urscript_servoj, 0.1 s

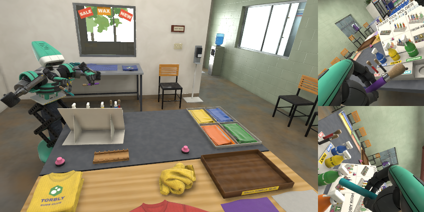R joints 76 61 -37 128 43 -81 18, 556 -238 286, 54 -32 -78, 82 43 38, 11, tips 15 34 124, 23 61 125, 6 60 125, -10 42 56, -22 42 51. L joints 81 47 -45 130 50 -85 48, 508 81 250, 35 -12 -93, -88 31 -37, 10, tips 15 -36 124, 23 -60 125, 6 -61 125, -10 -43 56, -22 -41 51. Torso joints 184. Base. Camera 1748 -1223 806, -35 84 -41, 92 40 4
servoj([1.3282, 1.0717, -0.6409, 2.2290, 0.7586, -1.4167, 0.3119]) # right
rq_move(226) # right
set_thumb([0.015, 0.034, 0.124]) # right
set_index([0.023, 0.061, 0.125]) # right
set_middle([0.006, 0.060, 0.125]) # right
set_ring([-0.010, 0.042, 0.056]) # right
set_little([-0.022, 0.042, 0.051]) # right
servoj([1.4086, 0.8188, -0.7880, 2.2732, 0.8724, -1.4819, 0.8387]) # left
rq_move(228) # left
set_thumb([0.015, -0.036, 0.124]) # left
set_index([0.023, -0.060, 0.125]) # left
set_middle([0.006, -0.061, 0.125]) # left
set_ring([-0.010, -0.043, 0.056]) # left
set_little([-0.022, -0.041, 0.051]) # left
set_torso([0.184])
set_base([0.000, 0.000, 0.0000])

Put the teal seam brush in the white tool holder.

servoj([1.3254, 1.0802, -0.6351, 2.2365, 0.7636, -1.4151, 0.3147]) # right
rq_move(255) # right
set_thumb([0.017, 0.045, 0.120]) # right
set_index([0.023, 0.055, 0.123]) # right
set_middle([0.006, 0.055, 0.123]) # right
set_ring([-0.011, 0.042, 0.057]) # right
set_little([-0.021, 0.041, 0.052]) # right
servoj([1.4117, 0.8170, -0.7881, 2.2794, 0.8714, -1.4883, 0.8435]) # left
rq_move(255) # left
set_thumb([0.016, -0.046, 0.121]) # left
set_index([0.023, -0.054, 0.123]) # left
set_middle([0.006, -0.057, 0.123]) # left
set_little([-0.021, -0.041, 0.051]) # left
set_base([0.013, 0.007, -0.0078])
